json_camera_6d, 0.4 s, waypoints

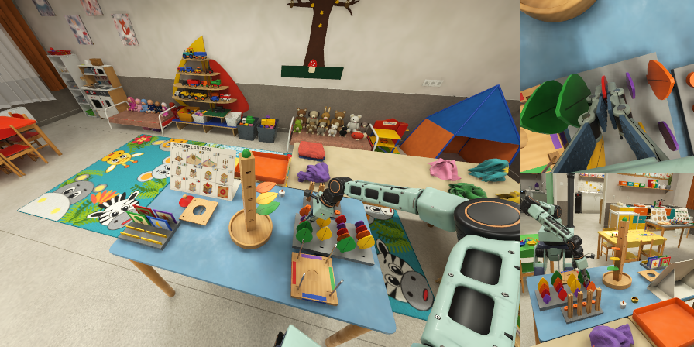R 218 238 829, -29 68 67, 24 -62 74, 3. Base. Camera 795, 0 -77 -64
{"arm": {"position": [0.218, 0.238, 0.829], "rotation": [-0.926, -0.376, -0.020, 0.238, -0.624, 0.744], "gripper": 0.003}, "base": [0.000, 0.000, 0.000]}

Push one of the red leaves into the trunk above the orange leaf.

{"arm": {"position": [0.185, 0.151, 0.762], "rotation": [-0.745, -0.656, 0.122, 0.421, -0.320, 0.849], "gripper": 0.000}, "base": [0.000, 0.000, 0.000]}
